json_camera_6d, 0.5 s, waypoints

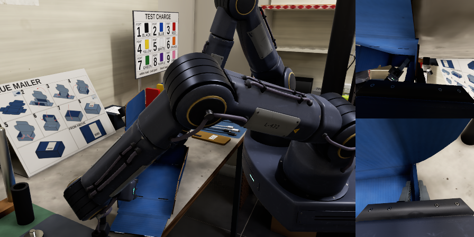R -65 119 980, -57 74 35, 19 -30 93, 18. L -139 171 790, 17 8 98, -98 -9 18, 3. Base. Camera 469, 1 -95 -33
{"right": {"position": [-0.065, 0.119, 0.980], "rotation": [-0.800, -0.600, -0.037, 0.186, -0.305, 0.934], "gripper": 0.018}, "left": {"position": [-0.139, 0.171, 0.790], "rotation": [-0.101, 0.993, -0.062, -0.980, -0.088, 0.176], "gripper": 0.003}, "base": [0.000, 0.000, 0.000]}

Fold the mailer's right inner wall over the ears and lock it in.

{"right": {"position": [-0.066, 0.124, 0.984], "rotation": [-0.799, -0.600, -0.035, 0.198, -0.318, 0.927], "gripper": 0.010}, "left": {"position": [-0.139, 0.172, 0.789], "rotation": [-0.105, 0.991, -0.077, -0.979, -0.090, 0.184], "gripper": 0.001}, "base": [0.000, 0.000, 0.000]}
